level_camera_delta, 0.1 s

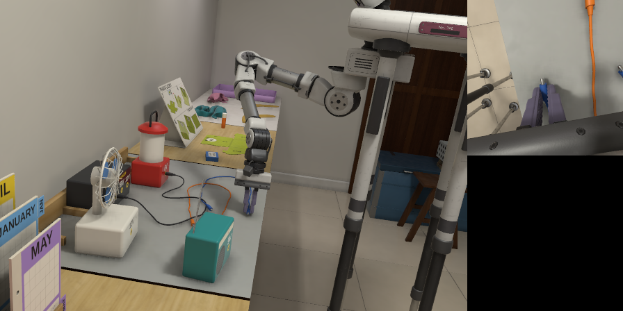R 110 567 1341, -2 99 -17, -100 -1 7, 10. Base. Camera 1367, 3 28 96, 99 -11 0

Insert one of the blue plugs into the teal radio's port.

R500472491499507500490 B500500500
